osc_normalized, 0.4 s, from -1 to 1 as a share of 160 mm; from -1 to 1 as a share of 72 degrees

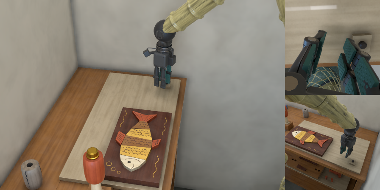R 500 -611 89, 1 0 -100, -83 -56 -1, 34. Base. Camera 1125 466 906, -36 -73 -58, -90 44 0

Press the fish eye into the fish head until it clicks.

[-0.251, -0.252, 0.001, -0.002, -0.002, -0.308, 0.41, 0.000, 0.000, 0.000]
